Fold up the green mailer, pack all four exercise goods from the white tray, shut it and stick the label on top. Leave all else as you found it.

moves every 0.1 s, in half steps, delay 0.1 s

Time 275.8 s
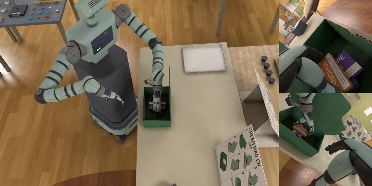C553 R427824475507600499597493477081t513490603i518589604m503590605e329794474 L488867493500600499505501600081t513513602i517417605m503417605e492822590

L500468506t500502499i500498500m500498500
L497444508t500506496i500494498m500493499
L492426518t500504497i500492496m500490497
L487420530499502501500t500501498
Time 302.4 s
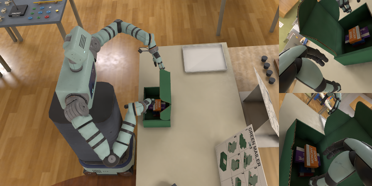C553 R475845473511598514561482577056t513504604i518573606m503573605e424826386 L496836547504600493445508583054t512494605i518428605m504427606e430802620

R493472396494504506500e445436437 L535468510504486502500
R501470398494504504500 L540476498504486502500
R511468399494504504500 L541486484504484502500
R532468412494504504500 L543494476504484504500
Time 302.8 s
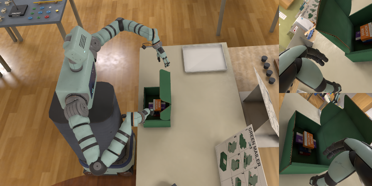C553 R474838451509599510564487576055t513505604i518573606m503573605e411812372 L504829549503600496437505577055t513495605i518427605m504427606e435798618

R561464435496504504500 L543494474504484504500
R582464454496506504500 L534496468504486502500
R593468469494510504500 L520498461504488500500
R596474491492516504500e580500540 L502496456502492500500
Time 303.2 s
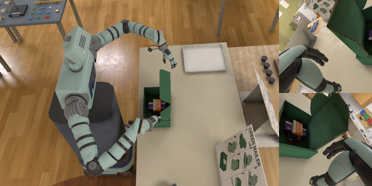C553 R486831435505600507567492574055t513505604i518573606m503573605e413804370 L513828543500600499428501569055t513495605i518427605m504427606e445798610

R595482519492524506500e593502553 L490494452500494500500
R573490550492526504500e587498558 L483496451500494498500
R536492580494522502500e569500553 L483496451500496498500
R505492598496518500500 L481494451498496500500
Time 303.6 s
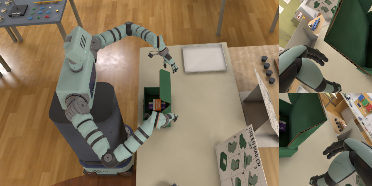C553 R506828438500600501577499563055t513505604i518573606m503573605e431803380 L512828532500600501424500565055t513495605i518427605m504427606e450798604

R487494605498514498500 L482496453500496500500
R484494583500508498500 L486496463500496500500
R490496539
R496496508502500498500 L498496496
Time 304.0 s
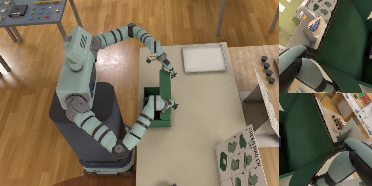C553 R506827458499600499584501555055t513505604i518573606m503573605e442802390 L509828522500600500422500562055t512495605i518427605m504427606e454798599

hold
Lt500500499
hold
Lt501499499
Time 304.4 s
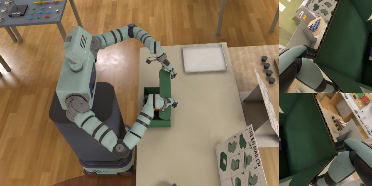C553 R506827459500600500584500555055t513505604i518573606m503573605e442802390 L509827522500600500422500562055t512495604i518427605m504427606e454798599

R496498500 L496498502
hold
R496496502 Lt500501501
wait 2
R491498516 L489498483
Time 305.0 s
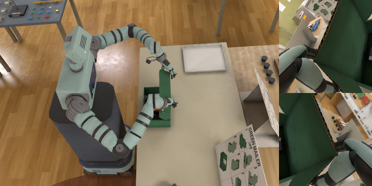C553 R505827459500600500584500555055t513505604i518573606m503573605e442802390 L509828522500600500422500562055t513495604i518427605m504427606e454798599

R482498533 L480498469500502498500
R471502529 L469500472t500499500
R459506522 L457506478
R449512521t504503501 L447512483t504497500
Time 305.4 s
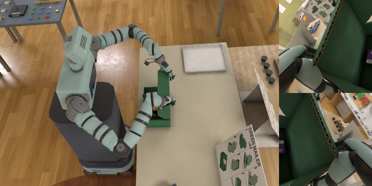C553 R502828463501600501583499555057t509504604i518573606m503573605e442803390 L506828519501600499422501563058t509497604i518427605m504427606e454799599

R447522519t506503501 L445520487t507496501
R452528506 L450528497t506496500
R454532502t504503501 L454532500t505496500
R456538504t504503501i501497500 L456538500t504496500i500502500
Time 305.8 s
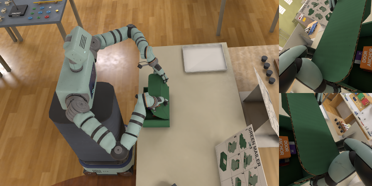C553 R492832466501600501584498555058t512504604i517576605m503573605e439805388 L495832517501600499423502563058t512496604i518425605m504427606e452801601

R462540504t503504501i501495500 L462540500
R478528501t501506500i501496500m500499500 L476528499i500504501
R492512500t500512500i500493501m500497500 Lt502496501i500505501
Rt500518499i500489501m500494500 Li501506501
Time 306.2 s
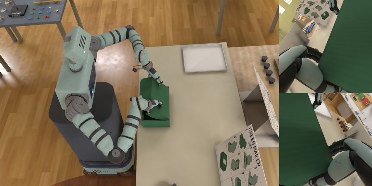C553 R485839466502600501584498555058t513504605i517576605m503573605e435809386 L488839517502600499422502563058t514495604i517424605m504427606e449805603

hold
Rt501508500i500492501m500498500
Rt501502500i500494500m500501500 Lt501495500i501507500
Rt501499500i500496500 Lt500496500i500504500m500501499
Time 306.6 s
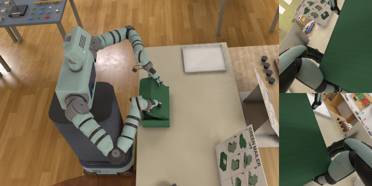C553 R484839466502600501584498555047t512513604i517575605m503569605e435809386 L487839517502600499422502563058t514496605i517424605m504427606e449805603

Rt501498500i500497500m500502500 Lt499493500i500505500m500502499
Rt501498500i500498500m500502500 Lt500489500i500507501m500504500
R500504500t502498500 Lt500490500i500506501m500502500
Ri500499500 Lt501494500i500504500
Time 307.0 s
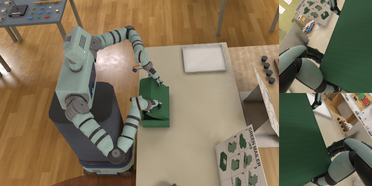C553 R484839466501600501584498555052t511509604i517575605m503571605e435809386 L488839517501600499422502563055t512494604i517425605m504429605e449805603

Rt502499500m500501500 Lt502498500i500503500m500499500
Lt502500500i500502500m500498500
Ri500500501
Rm500501500 Lt502500500i500501500
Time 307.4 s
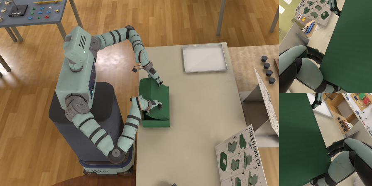C553 R485839466501600500584499555055t511506604i517576605m503572605e435809386 L488839517501600499422502563054t512494604i517425605m504429605e449805603

Rt502500500
L500494500t501500500m500499500
L500458504
Rt502503501i501497500 L496420506500498500500
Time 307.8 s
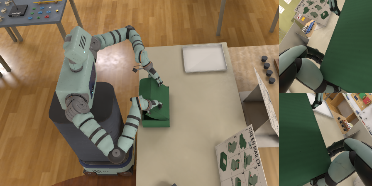C553 R485839466501600500584499555057t511505604i517577606m503572605e436809386 L488839517501600499422501563056t513495604i517425605m504428605e449805603

Rt502504501m500499500 L485418489498488496500t500499500i500501500m500499500
Rt502505501i500496500 L474436467495478490500e529470471
Rt502507500i500495500m500498500e500508506 L468456454493472486500
Ri500494500 L465470446493470486500
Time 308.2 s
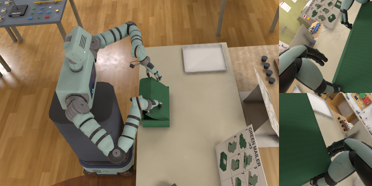C553 R485839466501600500584499555056t512506604i517577605m503572605e436809386 L485824514505600498417505556056t512495604i517426605m504427605e453795601

L465474444493470486500
Rt502502500i500496500 L465478446493470486500
Rt501501500i500497500m500501500 L469488449493472486500
Rt501500500i500498500 L476504455493476486500
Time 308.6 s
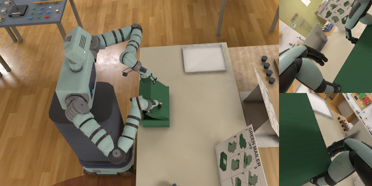C553 R485839466501600500584499555054t513507604i517576605m503571605e435810386 L478818502517598495408517535056t512495604i517426605m504427605e462789586

L489524475496484492500
Rt501500500i500498500m500501500 L502540492
L510546501
Rt501500500 L512544503500500504500
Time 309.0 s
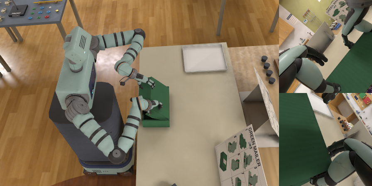C553 R485839466500600500584499555056t513506604i517577605m503572605e436810387 L476824496523597495406524523056t512495604i517426605m504427605e466789575

Ri500499500m500501500 L510538501501492512500
L510532501503484518500t500500501
L512528503503478522500
L510524503503478520500
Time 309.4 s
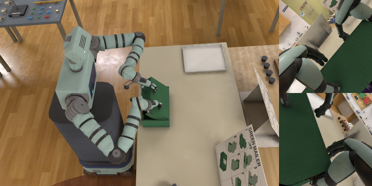C553 R484839466500600500584499555057t513505604i517577605m503572605e435810386 L479832496515599497403516517055t512494604i517426605m504427605e466795574

Rt501501501 L506512504501486512500
Rt500501501i501499501 Lt501498500
hold
Rt501503500i501498501 L498500502t502496500
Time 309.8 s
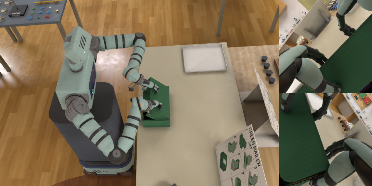C553 R485840466500600500584500555058t512504604i517576605m503573605e435810386 L480836496505600500400505506058t512497605i517426605m504427605e466794572

Rt502508500i500495500m500498500
R498490496t502515499i500491500m500496500 L498502502m500500501
R497464476t502521498i499486500m500493499 L498516504500500500500t502496501
R495442450t501514499i500491500m500496500 L496530504i501501501
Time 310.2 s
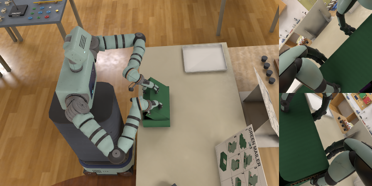C553 R485839465500600500584500555051t512508605i518574605m503571605e435809386 L480836496505600499400505506058t512496604i517426605m504426605e466795572

R490450430500498498500t500491500i500503500m500503500 L488536503500498496500t502494501
R484470419502496498500t499484501i501508500m500506501 L482538503499498490500m500502500e492540496
R485486433502496498500 L484528501499500490500t501491500i500502500
R492494470t500493500 L492514500t500491500
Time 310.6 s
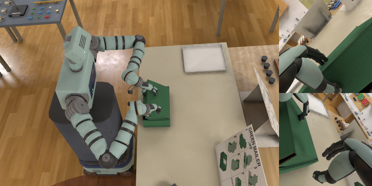C553 R482829451502600501583498556045t513513604i518569606m503570605e425800375 L478843497509600500401509505060t514498605i518426606m504425606e465800572

R500498496 Lt500490500m500504500
hold
R500498504500500500500 Lt500490499
Lt499489499m500505500
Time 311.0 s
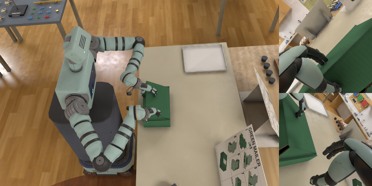C553 R482829447502600501582497557054t513506604i518573606m503573606e421799373 L478845497511599499401511505059t514497605i518426605m503425605e465802572

hold
L498498502500500500500t499489500
Lt499489500i500502500m500506500
Lt499489500
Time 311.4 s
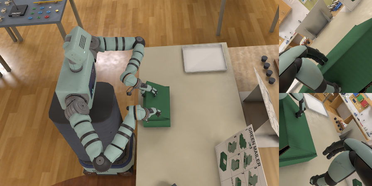C553 R482829447502600501582497557054t513506604i518573606m503573606e421799373 L478845497512599500401512505058t513496604i518426605m503425605e465802572

Lt499489500
Lm500507499
L496504502t499489500
L490516503500500498500i500503500m500508499
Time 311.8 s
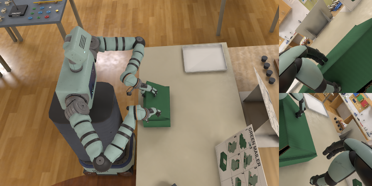C553 R482829447502600501582497557054t513506604i518573606m503573606e421799373 L478845497512599500401512505057t513495604i518426605m503425605e465802572

L484526505498500500500
L486524505499500514500
L490516503501500520500m500509499
L494508502501500514500
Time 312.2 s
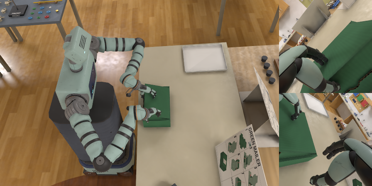C553 R482829447502600501582497557054t513506604i518573606m503573606e421799373 L475849497507600499400507505054t512492605i518427605m503425605e464805572

Lt500493499
Lm500509500
Lt500494499i499501500
L496504502500502506500t500495500
L494516502501502518500m500509500
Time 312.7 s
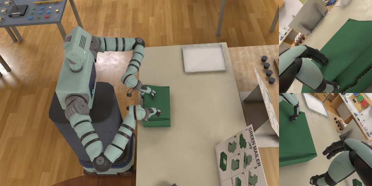C553 R482829447502600501582497557054t513506604i518573606m503573606e421799373 L475850497504600500400504505053t512492604i518428605m503426605e464805572

L494526502501500524500t500496500i500499500
L494526502501500518500
L496520502499500510500t500502500m500502500
Lt500505500i501499500m500495500
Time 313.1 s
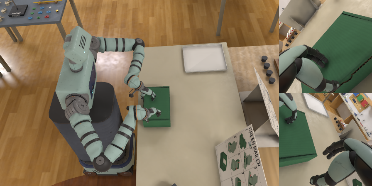C553 R482829447502600501582497557054t513506604i518573606m503573606e421799373 L474855497491600501401491506045t512488604i517427605m503434605e463807573

L498500502t500506500m500493500
Lm500493500
hold
R498498496498494500500t500505500i500497500m500495500
